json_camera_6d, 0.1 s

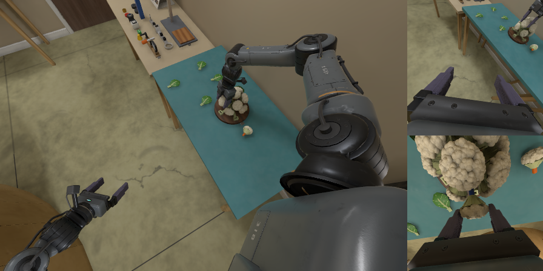R 105 -191 934, -12 47 87, 49 79 -36, 60. L -348 188 641, 19 -39 90, 98 14 -14, 94. Base. Camera 918, 0 -41 -91
{"right": {"position": [0.105, -0.191, 0.934], "rotation": [0.862, -0.387, 0.327, 0.493, 0.792, -0.361], "gripper": 0.060}, "left": {"position": [-0.348, 0.188, 0.641], "rotation": [0.073, -0.911, -0.406, 0.980, 0.142, -0.142], "gripper": 0.094}, "base": [0.000, 0.000, 0.000]}

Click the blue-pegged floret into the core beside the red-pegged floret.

{"right": {"position": [0.111, -0.192, 0.939], "rotation": [0.862, -0.388, 0.327, 0.493, 0.793, -0.358], "gripper": 0.050}, "left": {"position": [-0.347, 0.188, 0.641], "rotation": [0.073, -0.911, -0.406, 0.980, 0.142, -0.142], "gripper": 0.094}, "base": [0.000, 0.000, 0.000]}
